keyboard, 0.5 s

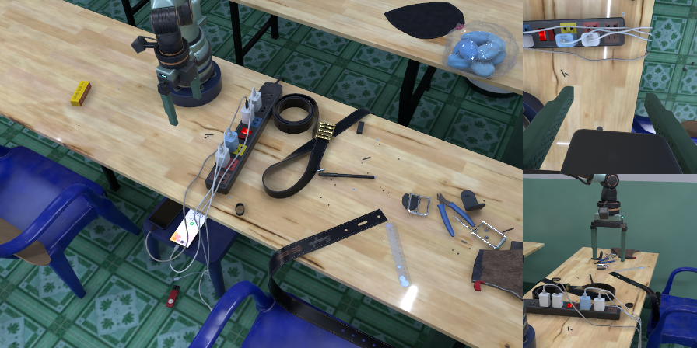R -212 860 839, 0 100 0, -51 0 -86, 80. Camera 1596, -4 80 60, 100 5 0

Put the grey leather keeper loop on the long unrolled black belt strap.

> d9 f17 s10 k1 e5 x7
